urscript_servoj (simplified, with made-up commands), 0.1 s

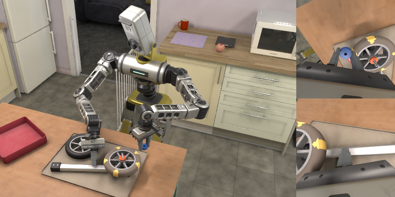R joints 65 10 -63 67 -134 60 19, 636 22 46, 55 35 -76, 54 -84 0, 0. L joints 87 43 -78 90 -92 100 111, 489 219 122, 0 0 -100, 90 -43 0, 34. Torso joints 401. Base. Camera 1440 645 1118, -76 -33 -56, -42 91 4
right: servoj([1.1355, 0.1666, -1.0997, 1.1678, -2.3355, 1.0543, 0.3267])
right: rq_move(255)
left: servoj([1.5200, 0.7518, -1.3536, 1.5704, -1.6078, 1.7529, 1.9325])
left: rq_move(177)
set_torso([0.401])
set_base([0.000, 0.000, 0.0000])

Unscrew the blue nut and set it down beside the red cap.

right: servoj([1.1290, 0.1543, -1.1073, 1.1336, -2.3268, 1.0506, 0.3124])
left: servoj([1.4891, 0.8124, -1.3572, 1.6441, -1.6151, 1.7284, 1.7952])
left: rq_move(255)
set_base([0.000, 0.000, -0.0002])
